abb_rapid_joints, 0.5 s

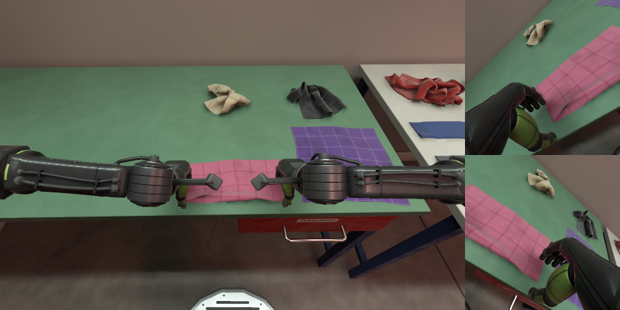R joints 71 47 -95 133 33 -83 89, 387 -130 889, -5 1 -100, 100 3 -5, 54, tips 15 12 124, 21 81 125, 4 81 125, -13 82 122, -27 84 109. L joints 76 44 -101 132 34 -86 97, 383 125 887, -5 1 -100, -100 -3 5, 54, tips 15 -12 125, 21 -82 125, 4 -81 125, -12 -82 121, -28 -84 109. Torso joints 441. Base. Head 0 52. Camera 98 0 1403, 62 0 -78, 0 -100 0
T_ROB_R: MoveAbsJ [70.7,47.2,-94.8,132.6,33.0,-83.1,89.1], vmax, fine, tool0;
T_ROB_R: g_MoveTo 54.3;
T_ROB_R: Set_thumb [14.9,12.0,124.5];
T_ROB_R: Set_index [20.9,81.5,125.1];
T_ROB_R: Set_middle [4.2,81.1,125.4];
T_ROB_R: Set_ring [-12.7,82.0,121.7];
T_ROB_R: Set_little [-27.3,83.6,109.2];
T_ROB_L: MoveAbsJ [75.6,43.6,-100.7,132.4,34.0,-85.9,96.7], vmax, fine, tool0;
T_ROB_L: g_MoveTo 54.3;
T_ROB_L: Set_thumb [14.9,-12.2,124.6];
T_ROB_L: Set_index [21.0,-81.7,125.5];
T_ROB_L: Set_middle [3.9,-81.4,125.1];
T_ROB_L: Set_ring [-12.1,-82.2,121.3];
T_ROB_L: Set_little [-28.0,-84.1,109.1];
Set_torso [440.9];
Set_base [0.0,0.0,0.0];
Set_head [0.2,51.6];

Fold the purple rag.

T_ROB_R: MoveAbsJ [75.7,46.7,-91.1,123.7,39.4,-78.2,81.4], vmax, fine, tool0;
T_ROB_R: g_MoveTo 53.9;
T_ROB_R: Set_thumb [15.0,12.4,124.4];
T_ROB_R: Set_index [20.5,81.2,125.6];
T_ROB_R: Set_middle [3.9,81.4,125.3];
T_ROB_R: Set_ring [-12.7,81.6,121.1];
T_ROB_R: Set_little [-27.2,83.6,109.1];
T_ROB_L: MoveAbsJ [80.9,47.3,-97.6,124.6,40.0,-78.4,86.9], vmax, fine, tool0;
T_ROB_L: Set_thumb [14.8,-11.5,124.3];
T_ROB_L: Set_index [21.1,-80.9,125.8];
T_ROB_L: Set_middle [3.9,-81.3,125.4];
T_ROB_L: Set_ring [-12.4,-81.4,121.3];
T_ROB_L: Set_little [-27.9,-83.5,109.3];
Set_base [-0.1,0.0,0.0];
